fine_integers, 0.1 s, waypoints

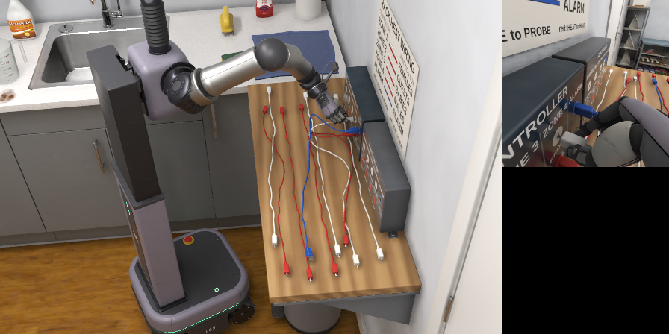R 527 -308 109, 62 -29 -73, -44 -90 -2, 2, tips 12 29 104, 13 48 105, 6 38 53, -9 36 48. Base. Camera -377 -1566 1328, 30 67 -68, 89 -45 -5
52734,-30826,10894,27146,-6356,10811,191,1167,2853,10393,1333,4834,10523,565,3773,5336,-858,3641,4768,0,0,0

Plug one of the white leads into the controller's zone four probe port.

54210,-31078,10895,27120,-8064,11146,27,1764,6001,8706,2018,1679,8634,556,3747,5289,-853,3576,4725,61,19,7
